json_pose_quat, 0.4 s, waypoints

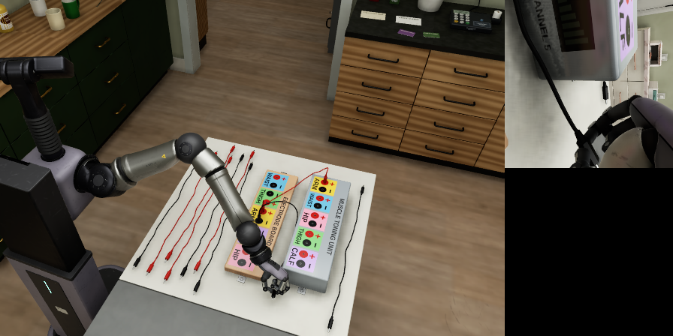R 0 -720 35, -52 -7 -85, 13 -99 0, 1, tips 14 29 90, 16 47 91, 6 38 52, -9 36 47. Base. Camera -641 -885 1185, 67 25 -69, 35 -94 1
{"arm": {"position": [0.000, -0.720, 0.035], "rotation": [0.018, 0.959, 0.063, -0.274], "gripper": 0.001, "thumb": [0.014, 0.029, 0.090], "index": [0.016, 0.047, 0.091], "middle": [0.006, 0.038, 0.052], "ring": [-0.009, 0.036, 0.047]}, "base": [0.000, 0.000, 0.000]}

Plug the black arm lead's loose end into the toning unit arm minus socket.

{"arm": {"position": [0.041, -0.716, 0.125], "rotation": [0.016, 0.960, 0.062, -0.274], "gripper": 0.000, "thumb": [0.016, 0.040, 0.085], "index": [0.018, 0.036, 0.084], "middle": [0.006, 0.037, 0.053], "ring": [-0.009, 0.037, 0.046]}}
